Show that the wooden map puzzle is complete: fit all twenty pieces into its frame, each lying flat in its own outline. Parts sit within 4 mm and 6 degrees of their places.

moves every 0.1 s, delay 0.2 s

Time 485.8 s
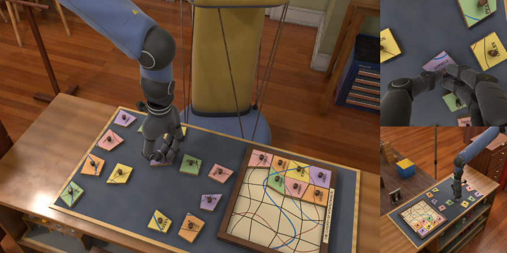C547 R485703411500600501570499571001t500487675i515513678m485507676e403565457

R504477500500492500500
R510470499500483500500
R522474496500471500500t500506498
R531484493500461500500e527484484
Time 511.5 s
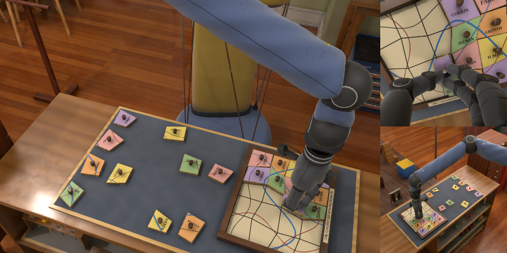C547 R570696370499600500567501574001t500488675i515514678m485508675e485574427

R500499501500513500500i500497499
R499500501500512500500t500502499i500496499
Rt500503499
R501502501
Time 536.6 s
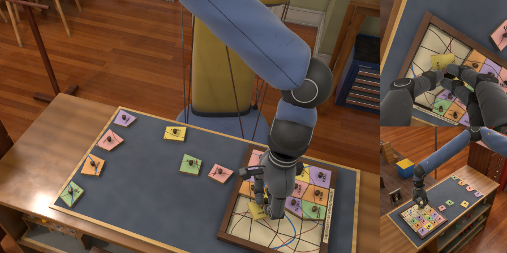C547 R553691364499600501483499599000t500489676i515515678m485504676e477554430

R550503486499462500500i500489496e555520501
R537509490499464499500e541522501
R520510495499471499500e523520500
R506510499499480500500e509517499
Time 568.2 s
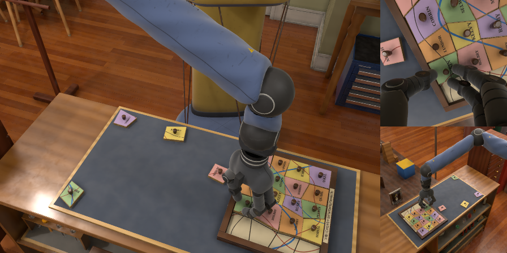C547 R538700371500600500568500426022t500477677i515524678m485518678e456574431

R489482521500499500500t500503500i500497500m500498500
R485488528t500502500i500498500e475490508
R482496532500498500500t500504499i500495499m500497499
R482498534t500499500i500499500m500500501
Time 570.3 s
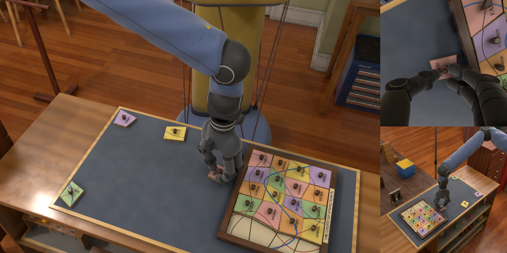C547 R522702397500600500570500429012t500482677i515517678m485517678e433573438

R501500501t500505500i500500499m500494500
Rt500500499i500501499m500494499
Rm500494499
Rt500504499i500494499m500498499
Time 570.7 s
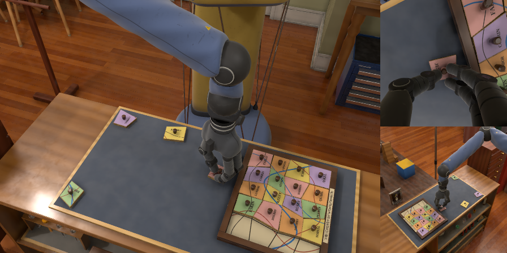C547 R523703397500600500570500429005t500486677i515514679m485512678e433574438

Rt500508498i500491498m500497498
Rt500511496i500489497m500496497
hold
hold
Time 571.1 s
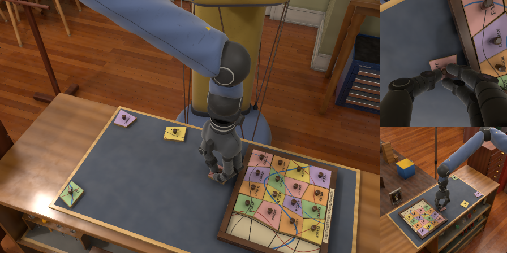C547 R522703397500600500570500429001t500487677i515514679m485507677e433574438

R501499501m500499500
R501497501
R501493501
R501487500500498501500
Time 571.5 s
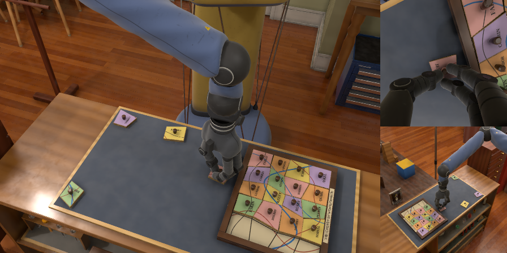C547 R523703397500600500570499429000t500488676i515514678m485504675e433574438

R503477498500491501500
R508471494500481500500e508478499
R516476486500469500500e519478495
R524485477500459500500e533482490
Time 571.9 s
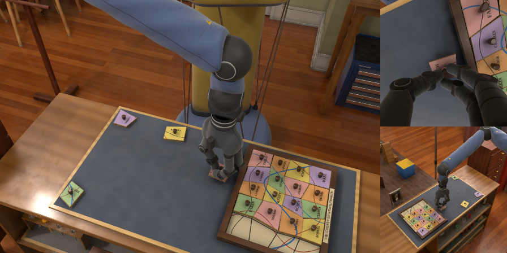C547 R523698397500600500574500433000t500488676i515514679m485504675e433570438

R529493471500454501500e539488488
R530496469500453500500e543489488
R529499471500453500500e544492489
R529498472499453500500t500508497i500489496e544490491
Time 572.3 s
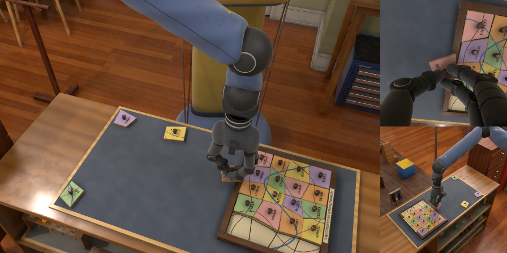C547 R531691388500600500598500480000t500489676i515514679m485504675e444562435

R529498471499452500500e547491492
R530498470499451500500e550491493
R531499470499451500500e552492495
R531498470499451500500e553493497
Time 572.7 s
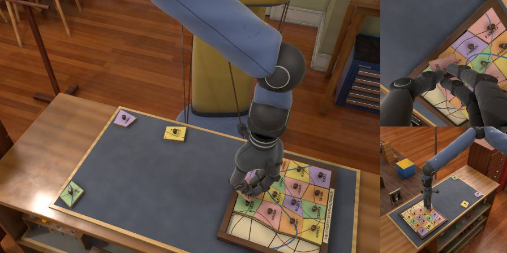C547 R543691375500600501588500547000t500489676i515514679m485504675e463557431

R530498470499450500500e555497498
R530498469499450500500e556499500
R530499469499450499500e558501502
R531499470499451499500
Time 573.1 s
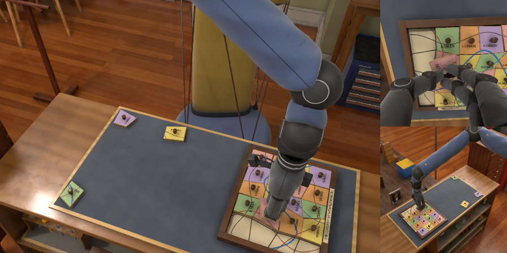C547 R556691362499600501535499594000t500489676i515514679m485504675e486553430

R528502472499451500500
R526507475499451500500
R518510483499458499500
R508511493499469499500e516518500
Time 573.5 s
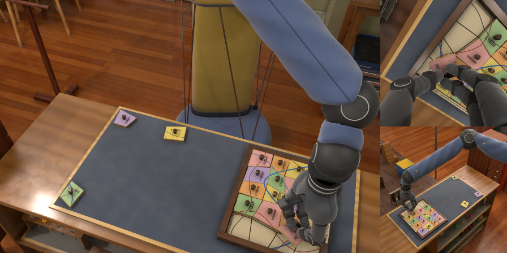C547 R568692348499600501465499594000t500489676i515514679m485504675e510554431

R500508500498482500500
hold
hold
R501499501
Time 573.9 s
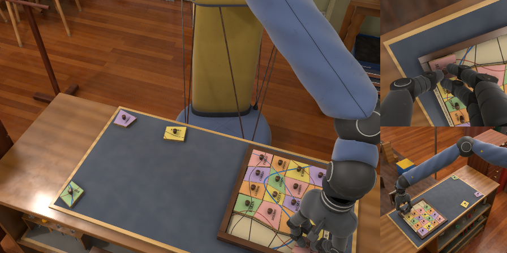C547 R572696344499600501426499567000t500489676i515514679m485504675e519558432

hold
R502500501i500488495
R503500501500501500500e501514498
R503501502
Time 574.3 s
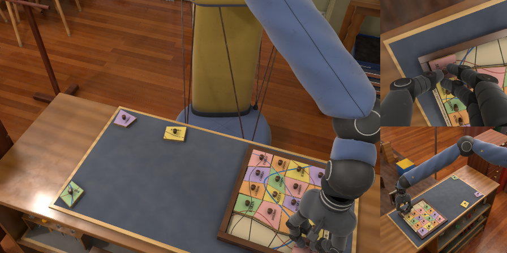C547 R572696344499600500426500567000t500489676i515514679m485504675e519558432

hold
R501503502e502515498
R501505501e500520497
R502506501
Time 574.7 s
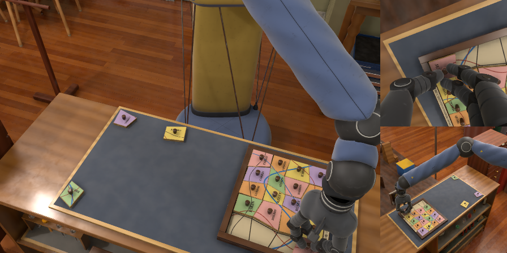C547 R573697344499600500426500567000t500489676i515514679m485504675e518560432

R504502499
R505501501500500500500e505517499
R503502501
hold
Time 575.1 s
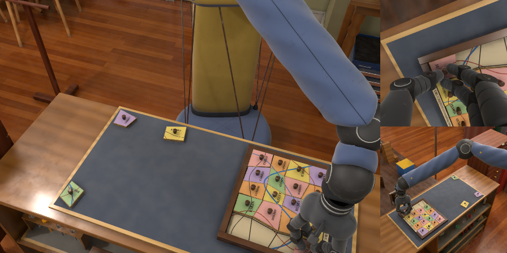C547 R574699343499600500426500568000t500489676i515514679m485504675e518564431

hold
R501499501
hold
hold
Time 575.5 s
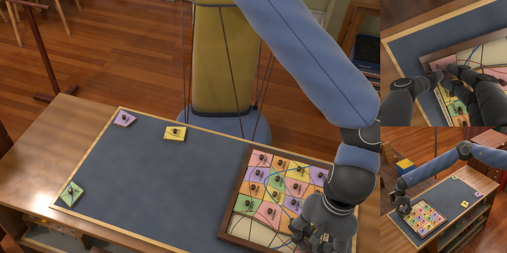C547 R574700343500600500426500568000t500489676i515514678m485504675e518566431

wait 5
Rt500506498i500490497
Rt500503499i500496499
Rt500499500i500501500m500501500
Rt500498500i500502500m500502500
Rt500497500i500503500m500504500
Rt500496500i500504500m500505501
Rt500492500i500507500m500510502
Rt500492500i500507500m500510502
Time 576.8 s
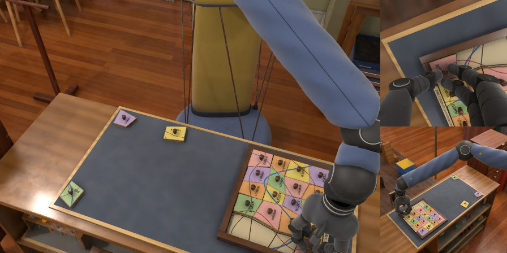C547 R574700343499600500426500568002t500487676i515516678m485506675e518566431

Rt500492500i500506500m500509502
Ri500504500
R500498501
R500495501t500498500i500501500
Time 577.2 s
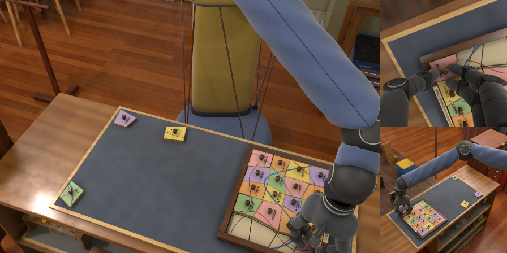C547 R574700343500600500426500568017t500479676i515522678m485516677e518566431

R500491502t500503499i500497499m500498499e499506499
R493486504t500508498i500493498m500496498e489504497
R483483505t500504500i500495500m500499500e478499496
R467485509t500502501e461493495
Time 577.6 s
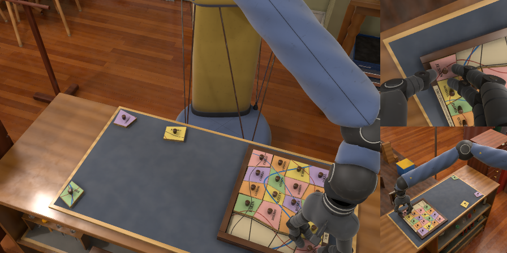C547 R574698343500600500426500567022t500476676i515524678m485518678e517566431

R451491514t500497501i500502501m500503501
R439497517501499500500t500502500i500499500m500498500
R436498518t500501500i500499500m500500501
R435499519m500499500
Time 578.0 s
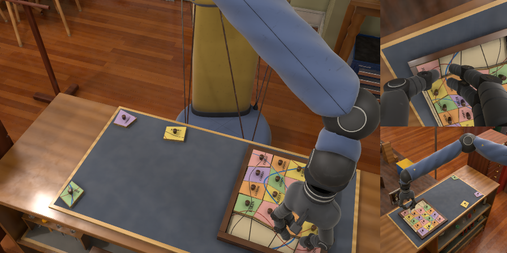C547 R561693347500600499426500568015t500480676i515519678m485517678e499561429

R435498519t500505499i500496499m500496499
R436498518501499500500t500499500i500501500m500500499e446488509
R435498518t500499500i500499500m500501500
R436498519t500498501i500500501
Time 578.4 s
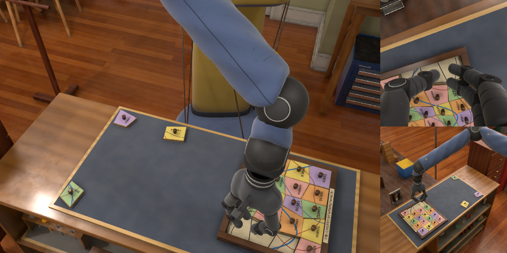C547 R534693354500600499426500567012t500482676i515518678m485516678e472554431

R435499519500499501500
R436499518
R436498518
R436498518501500500500e455496519
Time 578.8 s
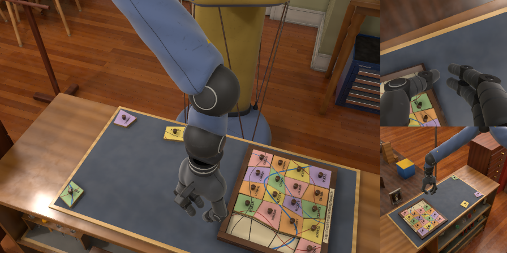C547 R507693362500600499425500566013t500481676i515517678m485516678e448549437

R435498518e457495521
R436498518e458496522
R436498518500499501500
R436497518
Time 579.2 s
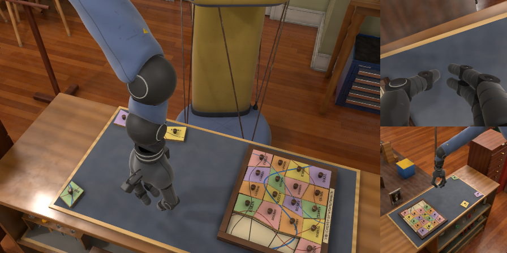C547 R479693369500600500424500565013t500482677i515517678m485516678e428545446

R436498519501499500500
R439498517e456515527
R442499517e450530530
R450501515500499501500e454537528
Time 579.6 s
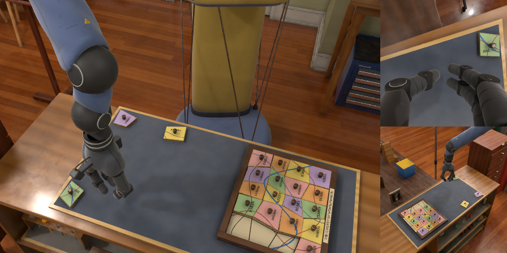C547 R452692377500600500423500564013t500482677i515517678m485516678e409544458

R459504512e464536523
R473506508e478528514
R485506505e488521507
R495503502e496513501
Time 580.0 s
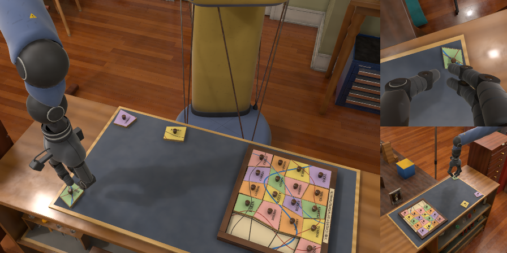C547 R431694383500600500423501563013t500482677i515517678m485517678e390556471

hold
hold
R501504500e501508497
R502509500e501517495
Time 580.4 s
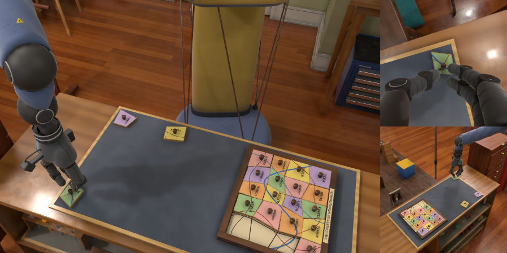C547 R426696384500600500423500563013t500482677i515517678m485517678e386561473

R501513500e500520496
R501513500e500517497
R501510501e501512497
R502505501t500504500i500495500m500497500e501509497
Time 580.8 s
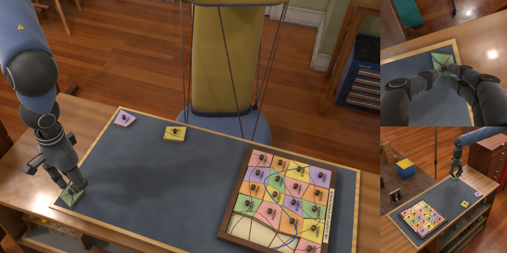C547 R426700384500600500423500563013t500482677i515517678m485517678e386565472

Rt500505500m500496500e501505498
Ri500494500
Rt500505500i500500499m500496500
Rt500500499m500496500
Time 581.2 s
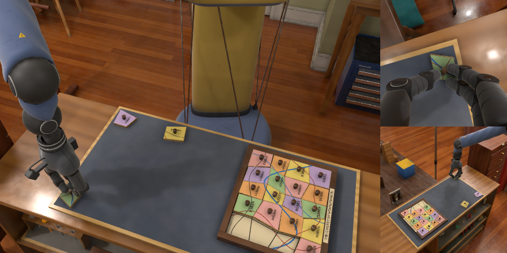C547 R426703383500600500423500563008t500484677i515515678m485515678e386568472

Rt500500499i500501499m500496500
R500500502t500499500m500496500
Rt500501500i500499500m500500499
Rt500505499i500496499m500498499
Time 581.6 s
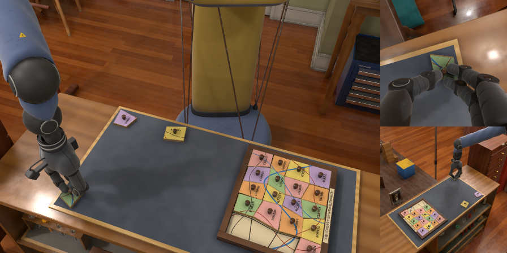C547 R427703383500600500423500563004t500486676i515515678m485510678e386568472

Rt500509497i500493498m500496498
Rt500509496i500493497m500495498
R501498501i500492497
R501496501
R501492501
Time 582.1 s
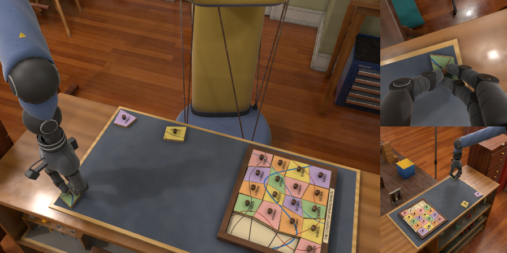C547 R427703383500600500423500563000t500488676i515515678m485506676e386568472

R501487501i500491497
R505477500500503500500
R512470498500507500500
R530474493500513500500
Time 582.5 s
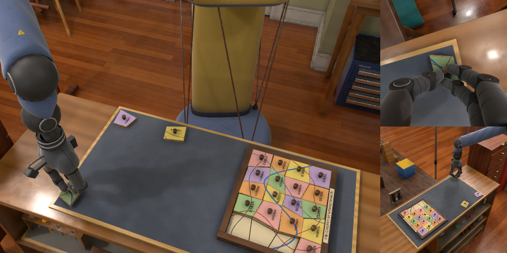C547 R426701383500600500423500563000t500489675i515515678m485505675e385567473

R549484487500517500500e526498474
R563493483501519501500e536501465
R569497482501519501500e540506463
R570499482500519500500e542509464
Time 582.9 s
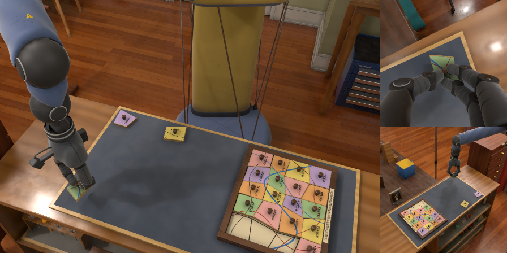C547 R438691380500600500434500575000t500489675i515515678m485505675e390564469

R569498483500519500500e543510466
R569498483499519500500e547510466
R570498482499519500500e547510469
R570499482499519500500e552511469
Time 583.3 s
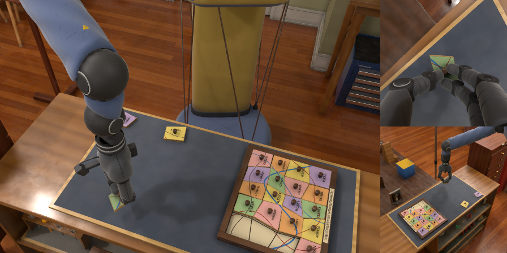C547 R466691372499600501458499591000t500489675i515515678m485505675e407566454

R570498482500519499500e554511471
R569499483500519499500e557508473
R570499482499519500500e563501475
R570498482499519500500e564502478
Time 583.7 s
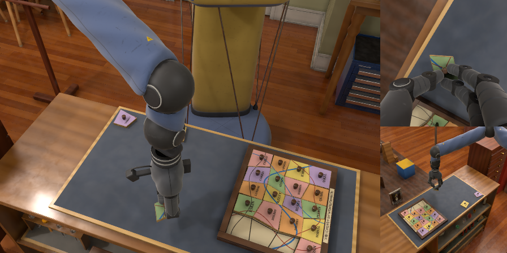C547 R495691364499600501485499599000t500489675i515515678m485505675e428569441

R569498482499519500500
R568498482499520500500
R568500483499520500500e571517486
R566500484499519500500e572505491
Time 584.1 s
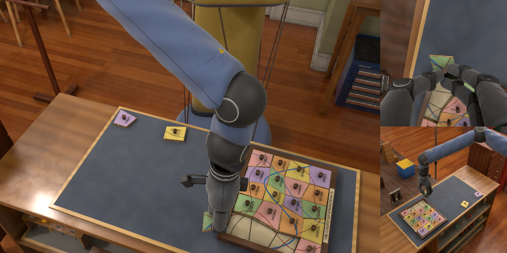C547 R524691356500600501513499599000t500489675i515515678m485505675e455570431

R561500485499519500500e570506495
R550503488499519500500
R537506491499518500500
R519510496499514500500
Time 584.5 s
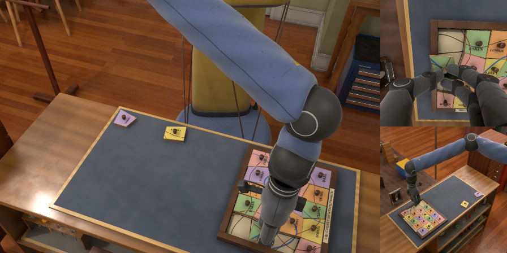C547 R551692348500600501540499591000t500489675i515515678m485505675e483573427

R507510499499510500500t500506499i500490497
R500506501499506500500
hold
hold
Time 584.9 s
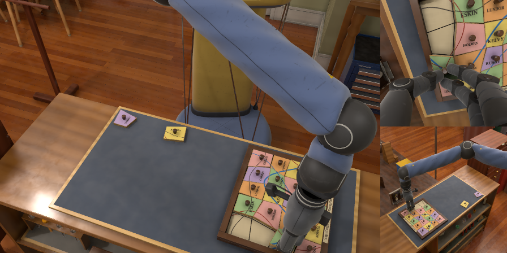C547 R561696345500600501559500581000t500489675i515515678m485505675e495579427

Rt500507497i500489496m500498500
R501499501
R501500501500498500500
R501501501500497500500
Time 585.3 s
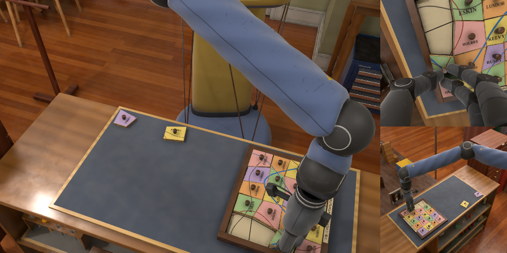C547 R561696345500600500560500580000t500489676i515515678m485504676e495580427

R501504502
R501506502
R502505501
hold
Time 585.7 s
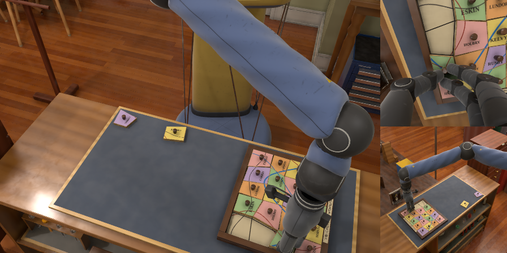C547 R561698345500600500558500581000t500489676i515515678m485504676e495580427

R502500501
R501501501
hold
hold
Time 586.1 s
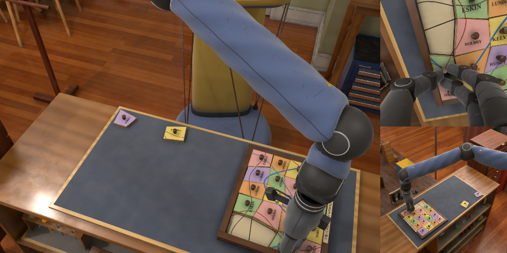C547 R561699345500600500558500581000t500489676i515515678m485504676e496582427

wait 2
Rt500504499i500494498
Rt500499500i500499500m500499500
Rt500498500i500502500m500502500
Rt500497500i500503500m500503500
Rt500496500i500504500m500505500
Rt500492500i500507500m500511501
Rt500491500i500508500m500511502
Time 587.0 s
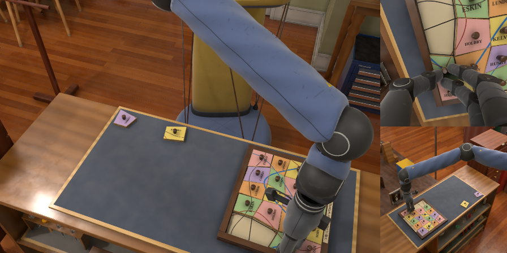C547 R561700345500600500558500581001t500487676i515517678m485505676e496582427

Rt500491501i500508500m500510502
Rt500493501
hold
R500497501i500499500m500502500
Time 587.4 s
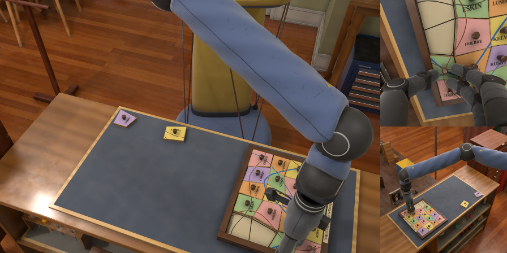C547 R561700345500600500558500581019t500479676i515524678m485517678e496582427

R500492501i500496500
R497486505t500501500i500494500m500501500
R492481511t500503500
R480482522t500505500i500495500m500498500e465484500
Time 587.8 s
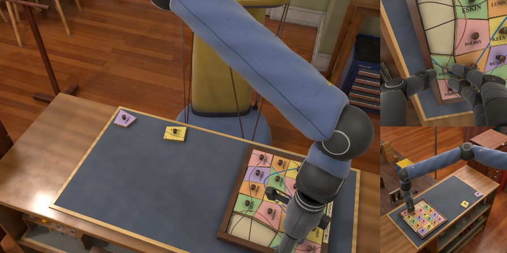C547 R561698345500600500558500581023t500475677i515523678m485519678e496581427

R467489534500499500500t500502500i500499500m500499500e450477502
R457495542t500504498i500497499m500496499e437479506
R453498546t500502499i500499500m500499500e434487509
R452499547t500505498i500496499m500497499
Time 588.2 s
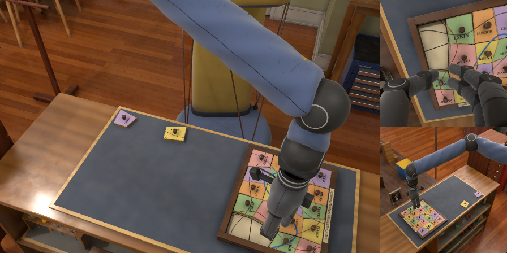C547 R551693355499600499558501582016t500479677i515519678m485518678e480573427

R453498547t500507498i500494498m500496498
R453499547t500500501i500499500m500501500
R453499547502499500500t500499500i500499500m500500501
R453500547t500496502i500503502m500504502e445498521
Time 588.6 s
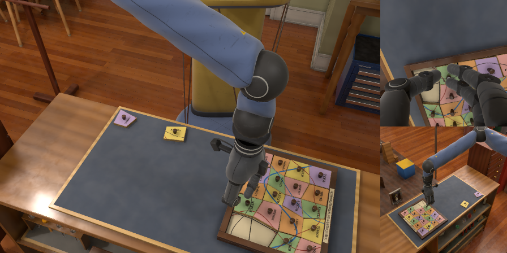C547 R531692374500600498558501582007t500485674i515515677m485514676e451568432

R453500547i500502501m500501501e448497523
R452499547e448497526
R452499547501499501500
R452499547
